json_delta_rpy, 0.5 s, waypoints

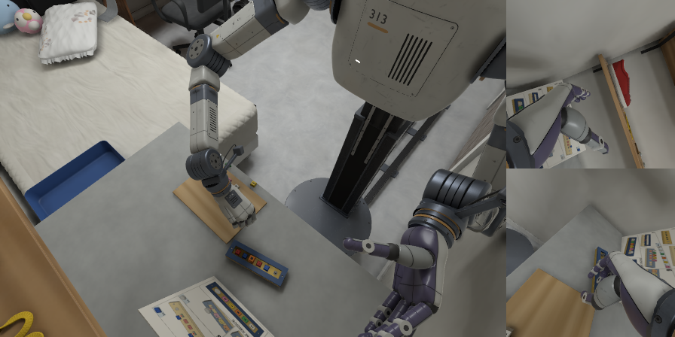R 454 -121 861, 0 0 -100, 0 100 0, 17, tips 15 25 124, 15 69 126, 7 44 74, -10 40 66, -21 39 59. L 525 191 1257, 79 -59 14, -61 -75 26, 96, tips 15 12 123, 21 -106 124, 4 -106 125, -13 -107 122, -28 -104 102. Base. Camera 652 135 1642, -37 -38 -85, -68 73 -3

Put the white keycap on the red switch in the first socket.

{"right": {"position": {"x": -30.4, "y": -42.2, "z": 0.4}, "rotation": {"roll": -0.1, "pitch": 0.1, "yaw": 34.7}, "grip": 0.17, "thumb": {"thumb_x": 0.1, "thumb_y": -0.1, "thumb_z": 0.0}, "index": {"index_x": 0.0, "index_y": -0.6, "index_z": -0.1}, "middle": {"middle_x": 0.0, "middle_y": 0.2, "middle_z": 0.1}, "ring": {"ring_x": 0.0, "ring_y": 0.0, "ring_z": 0.2}, "little": {"little_x": 0.0, "little_y": 0.0, "little_z": -0.3}}, "left": {"position": {"x": 0.1, "y": 0.1, "z": -0.1}}, "base": {"forward": -0.1, "left": 0.0, "turn_left": 0.0}}
